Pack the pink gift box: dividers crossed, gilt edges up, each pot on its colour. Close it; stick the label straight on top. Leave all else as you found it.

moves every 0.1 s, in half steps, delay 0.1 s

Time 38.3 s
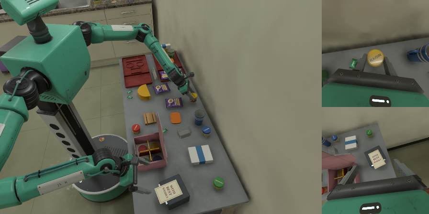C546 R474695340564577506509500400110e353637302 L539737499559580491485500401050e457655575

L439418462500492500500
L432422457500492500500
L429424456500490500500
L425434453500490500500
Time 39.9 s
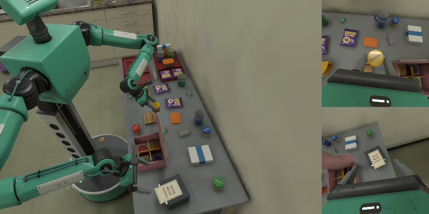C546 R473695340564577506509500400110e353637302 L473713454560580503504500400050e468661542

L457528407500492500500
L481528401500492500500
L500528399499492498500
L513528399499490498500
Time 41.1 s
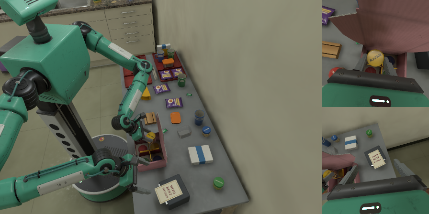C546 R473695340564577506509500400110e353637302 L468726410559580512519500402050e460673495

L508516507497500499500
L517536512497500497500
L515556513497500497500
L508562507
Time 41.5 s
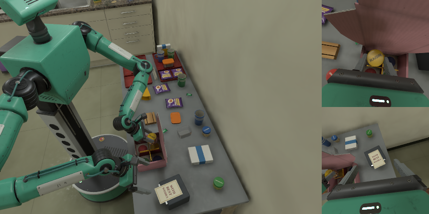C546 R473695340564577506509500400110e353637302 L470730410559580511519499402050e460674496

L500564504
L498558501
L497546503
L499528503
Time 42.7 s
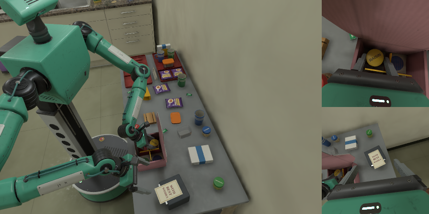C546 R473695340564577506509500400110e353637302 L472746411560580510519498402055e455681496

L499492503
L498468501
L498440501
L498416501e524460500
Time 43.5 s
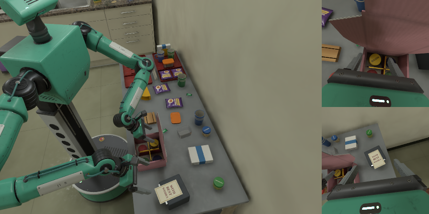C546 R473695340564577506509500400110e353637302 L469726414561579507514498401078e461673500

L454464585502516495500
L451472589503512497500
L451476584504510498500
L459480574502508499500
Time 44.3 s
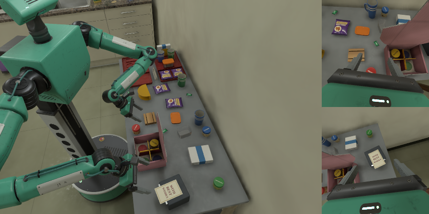C546 R473695340564577506509500400110e353637302 L455716441564577499498500400078e467668523

hold
hold
B500495505
B499486515
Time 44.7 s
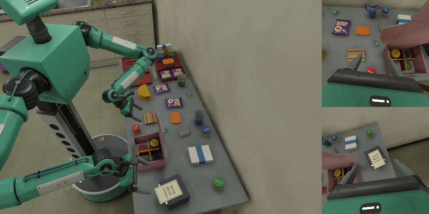C546 R473695340564577506509500400110e353637302 L455716441564577499499500400078e467668523

B499475527
B499466537
B499457546
B499449554
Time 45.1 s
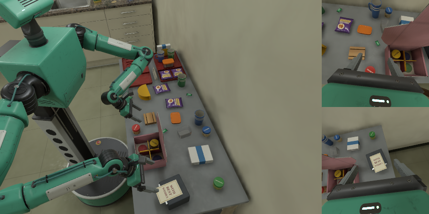C546 R481695341563577511518500402110e362637294 L454716440564577505507500400078e460668522

B499442562
B500437567
B500435570
B501432574
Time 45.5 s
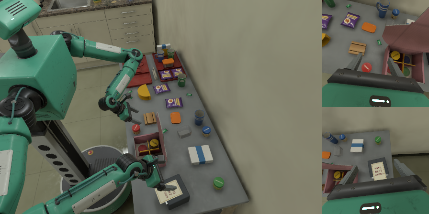C546 R497695343560577522535500406110e387637277 L452716436562577516525500403078e444668519

B500432574
B500433571
B500437568
B500442563
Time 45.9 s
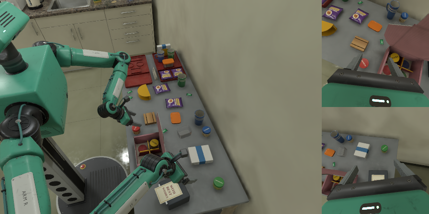C546 R514695350554577535554500416110e421637263 L451716431557577529545500411078e426668511

B499448556
B499456548
B499465538
B499475527
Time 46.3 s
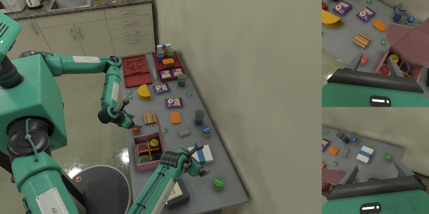C546 R526695358548577543566500425110e449637257 L451716428552577537558500419078e413668502

B499484517
hold
hold
hold
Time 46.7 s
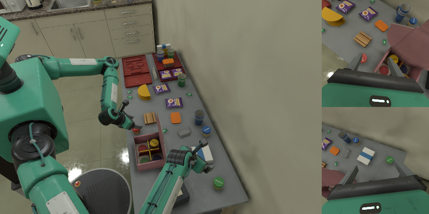C546 R529695360546577544570500428110e459637255 L451716427550577539562500421078e409668499

hold
hold
R516524496500510502480 L492510508500510502496
R532550494497522503462 L485522521497522505492
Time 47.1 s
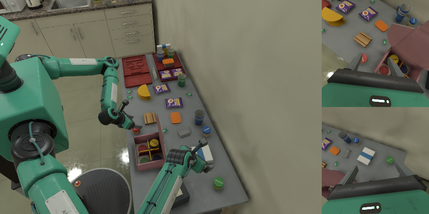C546 R529695360546577544569500428109e459637255 L451716427551577539561500421077e409668499

R545572495496530507500 L480534532496530509500
R551582492496534507493 L477538535496534509500
R555588487496536507500 L475540533496536509500
R555588485496536507500 L474538531496538509500
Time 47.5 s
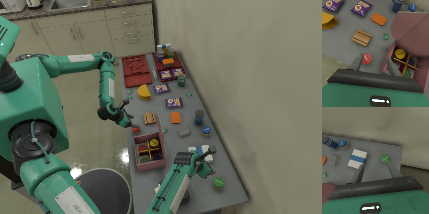C546 R539711359551580532552501414070e464643262 L447723434553581526542501409070e402665509

R555588485496538507500 L475538533495538511500
R552584488494536507500 L475538533495536511500
R546572491495532505500 L476534529496530509500
R533554492497524503500 L480524522497524505500
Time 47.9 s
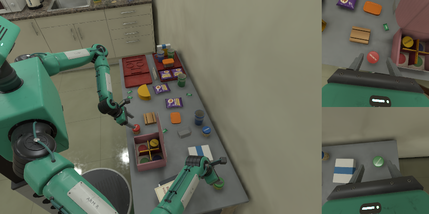C546 R551729356552584516528501404070e471652273 L443732440552585510516501401070e391660521

R518528494500514502500 L487512511497514503500
hold
hold
hold
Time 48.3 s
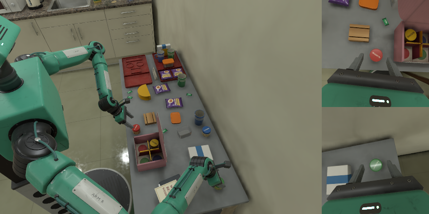C546 R555735355552585511519501402070e473656278 L441734442551586504508500400070e385657525

R498498501
hold
R497498503 L500500502
hold
hold
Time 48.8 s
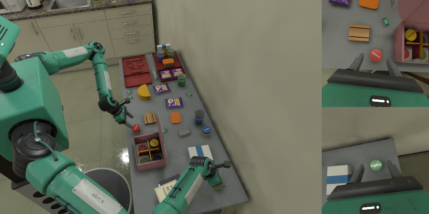C546 R555735355552585511519500402070e473656279 L441734442551586504508500400070e385657525

L496498501
hold
hold
R500518502498500500496
R501538504
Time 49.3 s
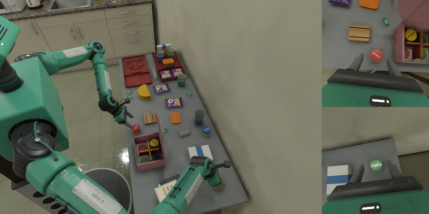C546 R555735355552585511519500402070e473656279 L441734442551586504508500400070e385657525

R499554504500500500496
R500552500
R498544500500500500496e505516520
R498530500
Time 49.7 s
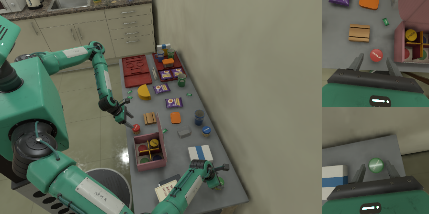C546 R555745356552585510519500402061e474661282 L441734442551586504508500400070e385657525

R498512501
R496504501
hold
R498496501500500500496
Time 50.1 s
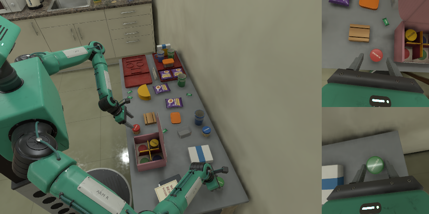C546 R555750356552585510519500402057e474662284 L441734442551586504508500400070e385658525

hold
R498496500500500500496
hold
R498498500500500498496
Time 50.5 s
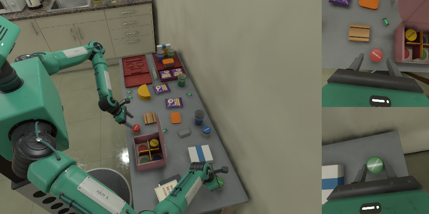C546 R555750356552585510519500402051e474662284 L441734442551586504508500400070e385658525

hold
R498492501
R496466501
R494434499
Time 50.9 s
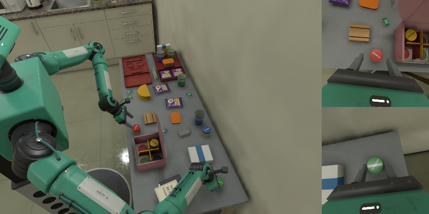C546 R555749356552585510519500402051e474662284 L441734442551586504508500400070e385658525

R478412490
R459406484
R442406477
R431414473
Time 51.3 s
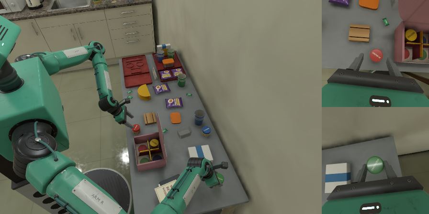C546 R551734354552585510519500402051e472655276 L441734442551586504508500400070e385658525

R421418468
R415426467
R410438463
R403454460
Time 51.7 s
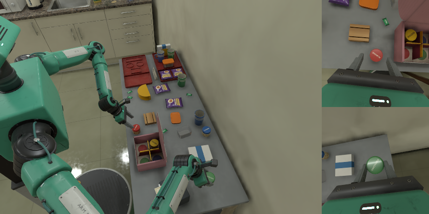C546 R536717347553584510519500402051e464646262 L441734442551586504508500400070e385658525

R397470460
R392484469
R388496493
R390508520
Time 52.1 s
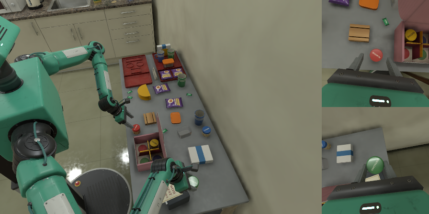C546 R516710339553584510519500402051e453638251 L441734442551586504508500400070e385657525

R403518552
R414524573e549540545
R422526584e561552562 L500500502
R423524586e560564573
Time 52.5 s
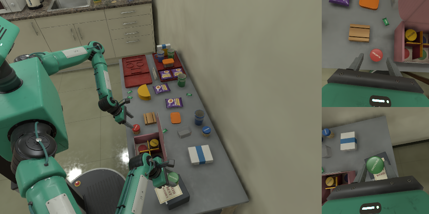C546 R496713348552585510519500402051e455642253 L441734442551586504508500400070e385657525

R423526586
R423524586
R423526586
R424526584
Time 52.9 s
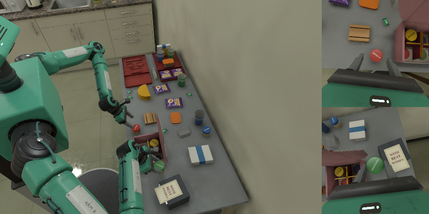C546 R480719365552585510519500402051e467657270 L441734442551586504508500400070e385657525

R424526584
R427524581
R435520571
R449516555
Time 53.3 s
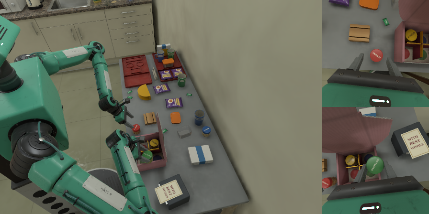C546 R465724383552585510519500402051e473674292 L441734442551586504508500400070e385657525

R472508530
R489502510
hold
hold
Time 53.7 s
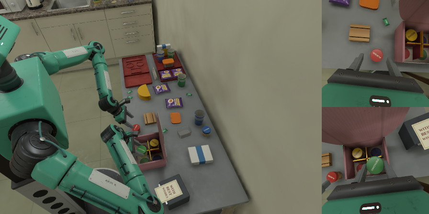C546 R458727390552585510519500402051e473681303 L441734443551586504508500400070e385657525

hold
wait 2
R499498498
hold
R499498498
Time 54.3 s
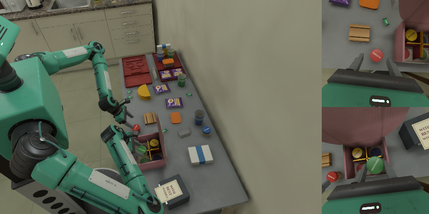C546 R459727390552585510519500402051e473681302 L441734443551586504508500400070e385657525

hold
hold
R502522500
R504546501
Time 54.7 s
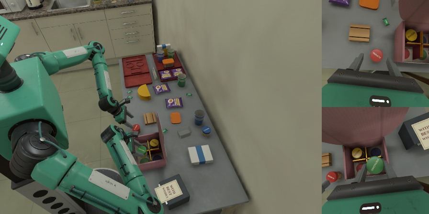C546 R459727390552585510520500402051e473680302 L441734443551586504508500400070e385657525

R504562501
R502566500
R500566500
R498562500
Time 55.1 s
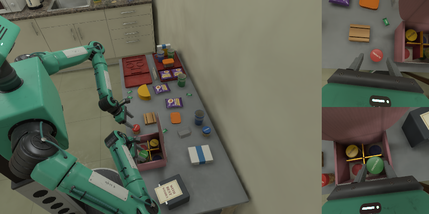C546 R460740390552585510519500402051e470684301 L441734443551586504508500400070e385657525

R498548500
R498530500e500502502
R496514499
R496508499500498502500
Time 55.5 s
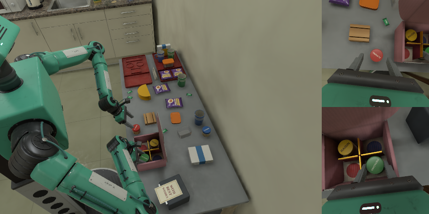C546 R460749390553584510519500402051e468686301 L441734442551586504508500400070e385657525

hold
hold
R498504500 L512512495500500500496
R498502500500500502510 L523530491
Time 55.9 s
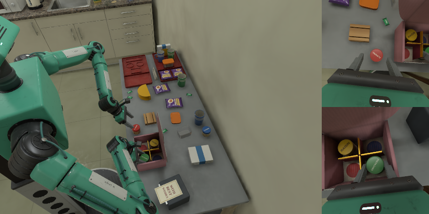C546 R460749390553584510520500402051e469686302 L441735442551586504508500400070e385657525

R498500500500500502505 L518546492500500500496
L507554498
L498548500500500498496
R496492499 L496536499
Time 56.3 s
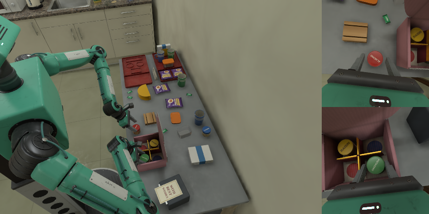C546 R460749391552585510520500402056e469686302 L444745441550586504508500400059e387662522

R498466500 L496518499500500500496
R500436500
R502412500 L498498501500500500496
R503400503500498500514
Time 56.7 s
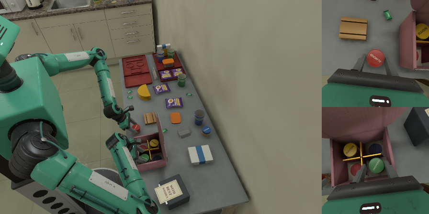C546 R460740390552585510520500402056e470684301 L444748441551586504508500400051e387665521

R516396510502494500500 L498498500500500500496
R531398518500490498500
R540398522500488498500 L500498500500500500496
R542400523500488498500 L500494500
